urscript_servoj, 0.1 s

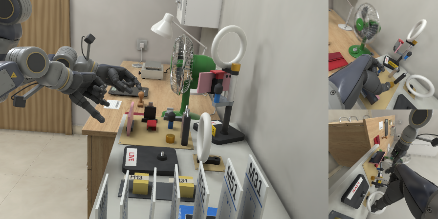R joints 34 47 -82 114 41 -53 -52, 449 61 149, 74 19 -64, -25 97 0, 72, tips 15 -12 123, 15 106 124, 6 44 74, -10 40 66, -21 39 60. L joints 14 -14 -8 129 -20 -47 91, 473 265 157, 85 -30 -44, -34 -94 0, 22, tips 15 -21 124, 15 -72 125, 6 -44 74, -10 -40 66, -21 -39 60. Torso joints 581. Camera 733 -658 453, -15 92 -35, 98 20 9
servoj([0.5925, 0.8224, -1.4325, 1.9881, 0.7099, -0.9331, -0.9030]) # right
rq_move(64) # right
set_thumb([0.015, -0.012, 0.123]) # right
set_index([0.015, 0.106, 0.124]) # right
set_middle([0.006, 0.044, 0.074]) # right
set_ring([-0.010, 0.040, 0.066]) # right
set_little([-0.021, 0.039, 0.060]) # right
servoj([0.2434, -0.2498, -0.1438, 2.2434, -0.3418, -0.8124, 1.5814]) # left
rq_move(197) # left
set_thumb([0.015, -0.021, 0.124]) # left
set_index([0.015, -0.072, 0.125]) # left
set_middle([0.006, -0.044, 0.074]) # left
set_ring([-0.010, -0.040, 0.066]) # left
set_little([-0.021, -0.039, 0.060]) # left
set_torso([0.581])

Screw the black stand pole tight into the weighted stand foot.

servoj([0.5920, 0.8232, -1.4319, 1.9859, 0.7118, -0.9318, -0.9042]) # right
rq_move(65) # right
set_index([0.016, 0.106, 0.124]) # right
set_middle([0.006, 0.044, 0.075]) # right
servoj([0.2334, -0.1296, -0.1702, 2.2156, -0.3377, -0.9624, 1.5760]) # left
rq_move(195) # left
set_thumb([0.015, -0.021, 0.125]) # left
set_middle([0.006, -0.044, 0.073]) # left
set_ring([-0.010, -0.041, 0.066]) # left
